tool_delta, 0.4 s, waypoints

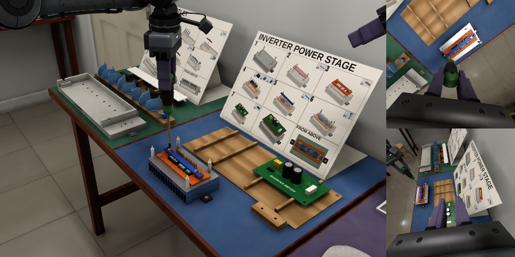R 327 220 718, -46 64 61, 80 0 60, 22. L -63 348 802, -1 100 -1, -21 -1 -98, 31. Base. Camera 601, 0 51 86, 100 1 0

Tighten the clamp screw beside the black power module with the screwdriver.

R500500500500500500500 L499499499499501396491 B500500500
